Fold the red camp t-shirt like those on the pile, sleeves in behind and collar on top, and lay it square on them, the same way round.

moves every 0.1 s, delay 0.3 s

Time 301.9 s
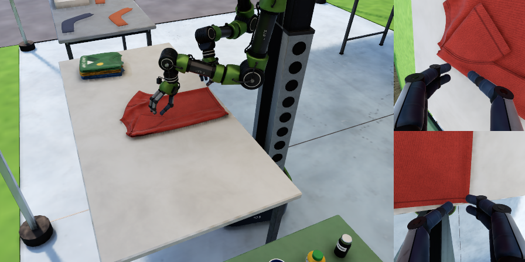C539 R508708611490597520456477587023t500479645i512520646m488520646e562659680 L454707543457582463563557553030t500524645i512476646m488476646e552664548

R500503506496501498500 L485503536508479496500
R501504506496501498500 L484502536509480496500
R501504506497501498500 L484502537510481496500
R501504505497501499500 L483502537510481497500
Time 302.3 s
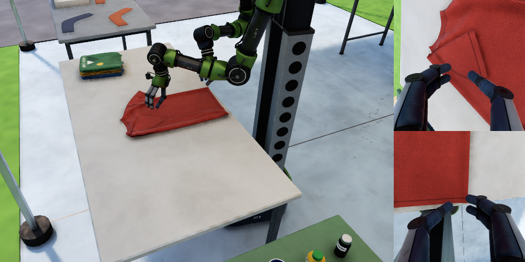C539 R508710614493599514457484589023t500479645i512520646m488520646e568657679 L447708558475588460548548574030t500524645i512476646m488476646e536660552

R500503504497501499500 L482503536510481497500
R501503504 L483503535510482498500
R501503504498501499500 L483503534510483498500
R501504505498501499500 L485503533510483499500
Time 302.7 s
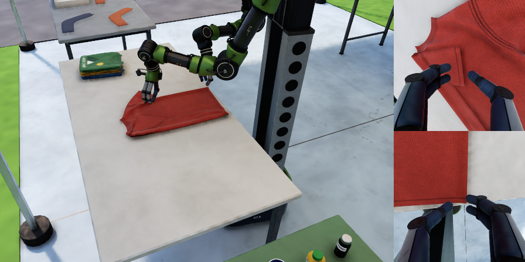C539 R508711616495599510458489590023t500479645i512520646m488520646e572656678 L441710572488593465530537588030t500524645i512476646m488476646e525656556

R501504504498501499500 L485503531510484499500
R501504504498500499500 L487503529510484500500
R501504503498500499500 L488503526509485500500
R501504503 L489504523508486501500
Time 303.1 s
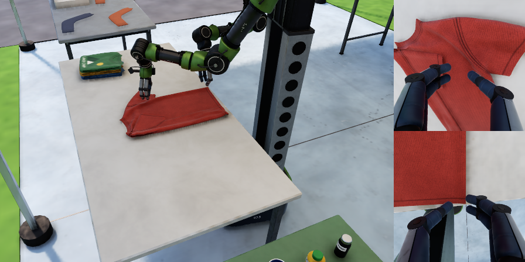C539 R508712617496600508459492591023t500479645i512520646m488520646e574656677 L436711583497596473513527595030t500524645i512476646m488476646e519652559

R501505503498501500500 L490505521507487501500
R500505503498501500500 L492506520507487501500
R500505503 L492506518506488502500
R501504502499500499500 L493505517506488502500
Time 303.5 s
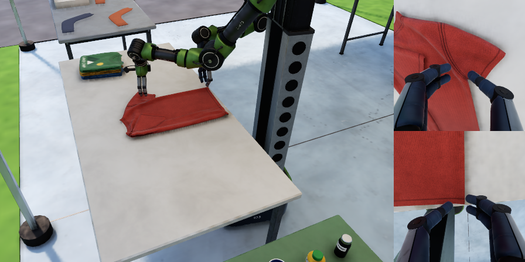C539 R508714619498600505459495591023t500479645i512520646m488519646e576655676 L431713594502599485492515599030t500524645i512476646m488476646e514649561

R501504501499500499500 L494506515505489502500
R501504501498500499500 L495506513504490502500
R501504501 L495506510504492502500
R501503501 L496504508504493501500
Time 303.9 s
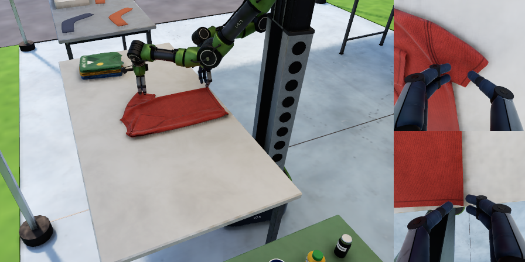C539 R508716620499600503460497591023t500479645i512520646m488520646e577655674 L427715601502600492477508597030t500524645i512476646m488476646e512648563

R501502500499501500500 L497504507503493501500
R501502500 L498503506502494501500
R501502500 L500503504502495501500
R501502500499500500500 L500502503502496501500
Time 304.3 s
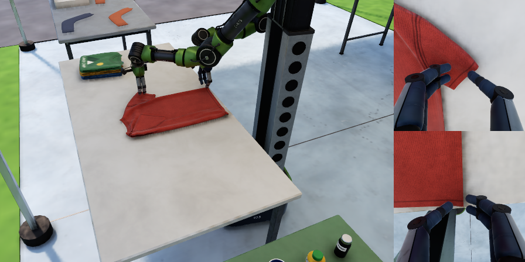C539 R508717620499600501460498591023t500479645i512520646m488519646e578655673 L426717604501600497468504595030t500524645i512476646m488476646e512647563

L500501502502497501500
hold
L501500500
hold
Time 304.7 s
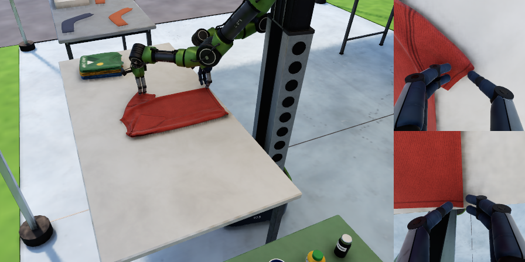C539 R508718620500600500461500592023t500479645i512520646m488520646e579655673 L425719606501600499462501592030t500524645i512476646m488476646e512647564

hold
hold
L501499499
R502499498 L501499498
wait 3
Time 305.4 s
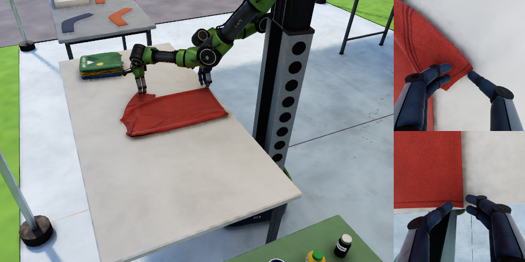C539 R508718620500600500460500592023t500479645i512520646m488520646e579655673 L425719606500600500461500592030t500524645i512476646m488476646e513648564

L502500499
R501503499 L501502499
R500506499 L501505499
R500508498 L500508498499500500500
R500509498 L500509498
R500509498 L500509498
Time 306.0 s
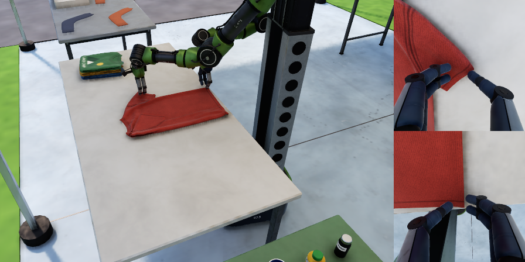C539 R508718620500600500460500592023t500479645i512520646m488520646e579655673 L425719606500600500461500592030t500524645i512476646m488476646e513648564

R500510498 L500508498
R500509498 L500508497500499500500
R500508498 L500507498
R500506499500500500500 L501506498i500500501
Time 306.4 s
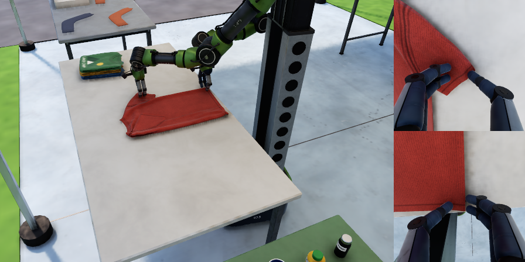C539 R508722619500600500460500592023t500479645i512520646m488520646e578655673 L425722606500600499461501592030t500524645i512476646m488476646e512647564

R500505499
R500503500t500498501 L501504499t500498500i500500501m500501500
R500502500t500497501 L501503499t500495499i500502500m500504500
Lt500492498i500504499m500505499
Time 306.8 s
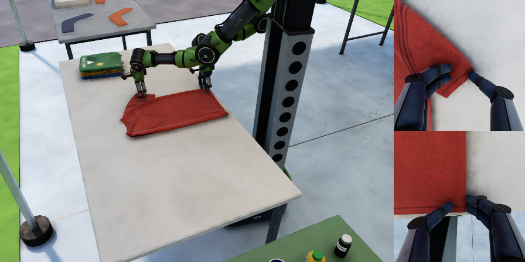C539 R508724619500600499460500592022t500481645i512520646m488520646e577655673 L424724605500600499460501592029t500524645i512477646m488477646e510646564

Ri500500501 Lt500494498
Rt500496502m500500501 L502502499t500498500
Li500500501m500500501
Lt500502501
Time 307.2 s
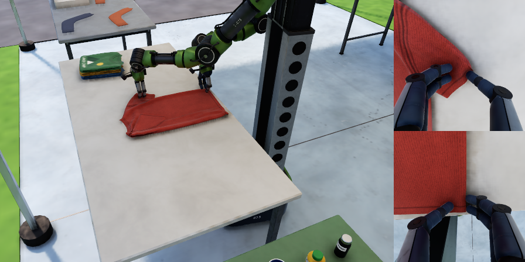C539 R507724619500600500460500592022t500480645i512520646m488520646e577656673 L424724605500600499460501592023t500520644i512479645m488479646e510646564

R501501500 L502502500t500502501
Rt500496501m500501500
hold
R501502500t500496501 L502503499i500499501
Lm500499500
Lt500502501
Ri500500499
Lm500499501
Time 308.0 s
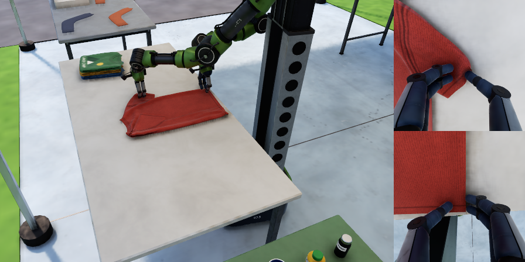C539 R507723619500600499460501592024t500479646i512520647m488520647e577656673 L424724605500600499460501592021t500519645i512481645m488481646e510646564

Rt500503501i500495500m500495500 Lt500499500i500500501m500501501
R501502499t500505500 L503503499t500490496i500508498m500508498
R501502498t500505500m500494500 L503503498t500479490i500516495m500517494
R501502497501500500500t500506500i500495500m500494500 L503502497t500473485i500522491m500522490
R502502497t500505500i500494500m500494500 L502501497t500479489i500518493m500518492
Rt500505500i500494500m500494500 L502501497i500515494m500514494
R503502498t500505500i500494500m500494500 L503501497
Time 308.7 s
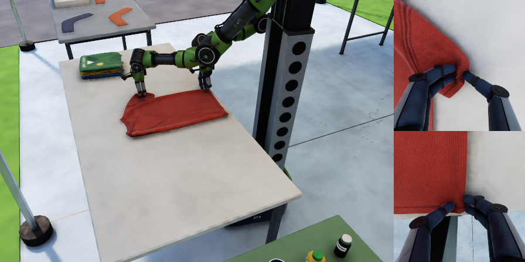C539 R508723618500600499460501592015t500483645i512515647m488515647e577656673 L424724604500600499460501592000t500506640i512490643m488490643e511647564

R503502498t500504500i500494499m500494499 L503502496t500485492i500515494m500515494
R503502497t500504500i500494499m500494499 L503502496t500484492
Rt500504501i500494500m500494500 L503502496
Rt500504501 L503503496m500515493
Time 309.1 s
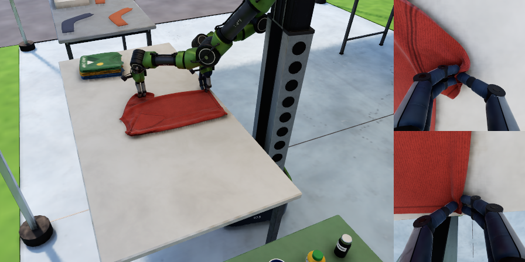C539 R508723617500600500460500592004t500488645i512510647m488510647e576656674 L425724604500600499460501592000t500504639i512492643m488492643e511647563

Rt500499500i500493499m500494499 Lt500483491i500516493
Rt500506497i500493497m500493497 Lm500516493
Rt500519490i500484492m500484492
Rt500529483i500477487m500477487 L502503498
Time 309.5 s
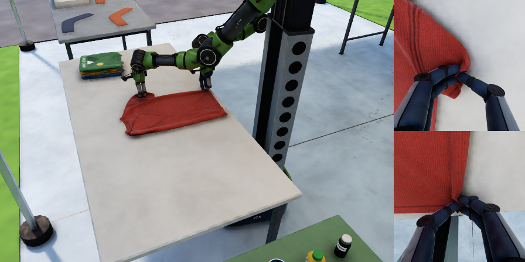C539 R508723617500600500460500592000t500492646i512507648m488507648e576656674 L425724603500600499460501592000t500504640i512492643m488492643e512648563

R501502500t500532480i500474485m500474485 Lt500482490
L502502498m500516492
hold
L502503498i500517492
hold
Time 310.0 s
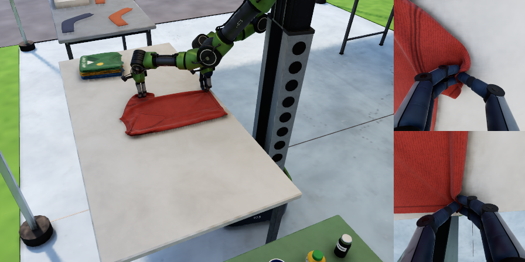C539 R508723617500600500460500592000t500492645i512505647m488504647e576656674 L425724603500600499460501592000t500505640i512492643m488493644e512648563

L502503499
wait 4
R501501500 L502501498
R501500500501500500500 L502498498
R501499500502500500500 L501494498
R501498500503500501500 L500490498501500500500m500517492
R502497499503500501500 L500485497502500501500
R502496499503500502500 L500482496503500501500
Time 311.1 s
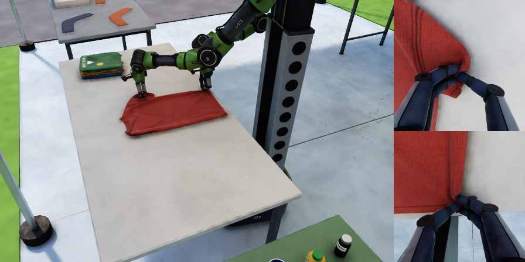C539 R508723617500600500460500592000t500492645i512505647m488504647e576656674 L425724602500600499460501592000t500505640i512492644m488492644e512648562

R502494498504500502500 L500479495503500501500
R502493498504500502500 L500477494503501501500
R502493497505500502500 L501478492504501501500t500481489
R502494496505500502500 L501478490504500502500
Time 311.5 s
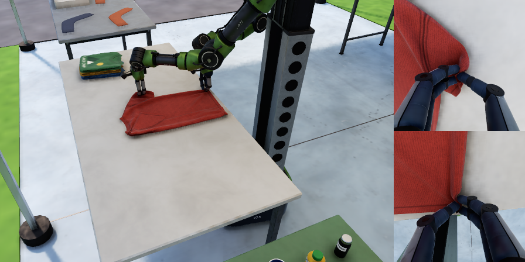C539 R508722617498600505460495592000t500493645i512505647m488503647e574656677 L425718601499600502460498592000t500505640i512492644m488493644e515650561

R502494495507500503500 L502478487505500502500
R503493495507500503500 L503478484505500502500
R503493493508500503500 L505479479506500502500
R504493492508500503500 L507479475507500503500
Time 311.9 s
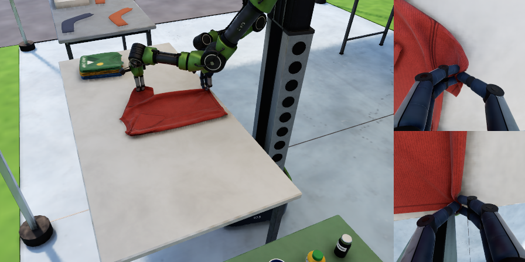C539 R509720616496599510461489591000t500493645i512505647m488503647e572656679 L425711599497600506460493592000t500504640i512492644m488492644e516651559

R504494491509500504500 L508482471507500503500
R505495490510500504500 L509483470508500503500
R505496490510500504500 L510487469508500503500
R505497489510500504500 L510491469508500503500
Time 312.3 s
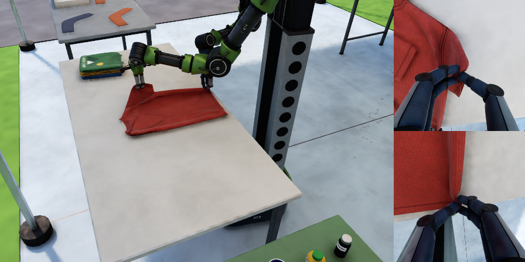C539 R509717613491597521461477589000t500493645i512505647m488503647e564658682 L427703590494599515461484591000t500504640i512492644m488492644e522655553

R505498490510500505500 L510496469508500504500
R505499489510500505500 L510500470509500504500
R505500490511500505500 L511504469509500504500
R505501489511500504500 L511507469509500504500
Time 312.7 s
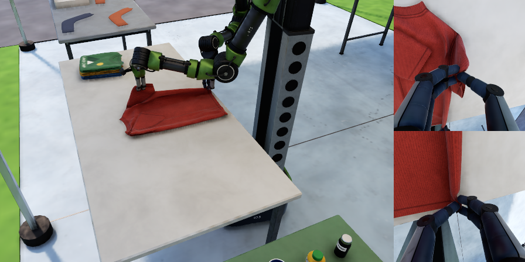C539 R510716610487594532463466586000t500493645i512505647m488503647e558659681 L429699581490597523462475589000t500504640i512492644m488492644e527657549

R505502489511500504500 L512510468508500503500
R505502489510500504500 L512512468508500503500
R505502490510500504500 L511514469508500503500
R505502490509500504500 L511514471508500503500
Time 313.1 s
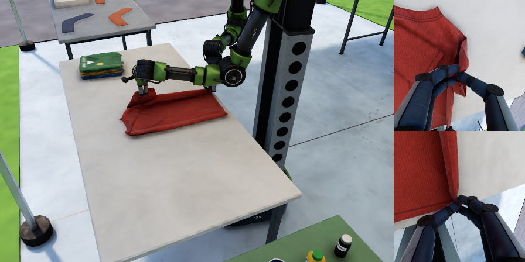C539 R512716607482588544465453581000t500493645i512505647m488503647e550662677 L433701570485593534463463585000t500504640i512492644m488492644e533659544

R504502491509500504500 L510515474507500503500
R504503492508500503500 L509515476506500503500
R504503493507500503500 L509516479505500502500
R503503494506500503500 L508515482504500502500
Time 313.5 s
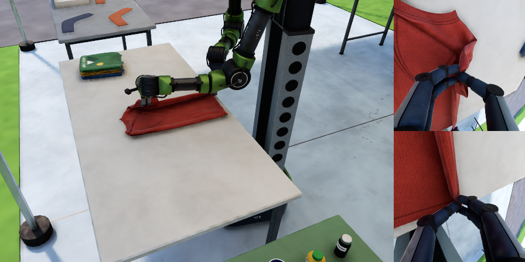C539 R513717603477580555468440574000t500493645i512505647m488503647e544664668 L437706558481588544465452581000t500504640i512492644m488492644e537661540

R503503496505500502500 L507514485503500502500
R502502496504500502500 L505513488503500501500
R502502497504500501500 L504512490503500501500
R502502497503500501500 L504510492
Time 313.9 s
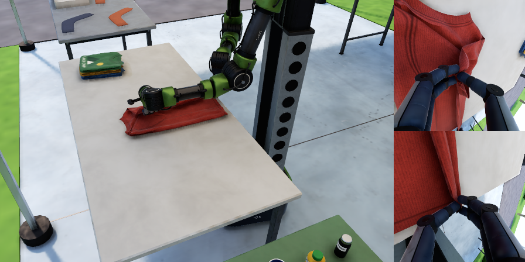C539 R514718601474574561471433568000t500493645i512505647m488503647e542664663 L440712551479585549466447578000t500504640i512492644m488493644e538661538

R502502498502500501500 L503508494501500501500
R502501499502500501500 L502505496501500501500
hold
hold
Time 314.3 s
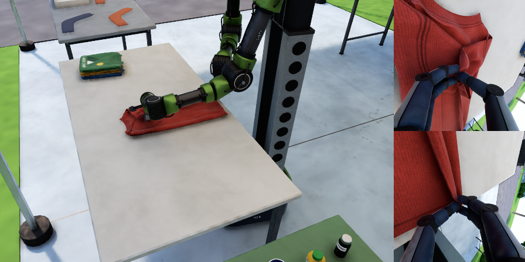C539 R514719600473572564471430566000t500493645i512505647m488503647e542665660 L441716548478583551467444576000t500504640i512492644m488493644e537660537

R500500501
hold
hold
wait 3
R501500501
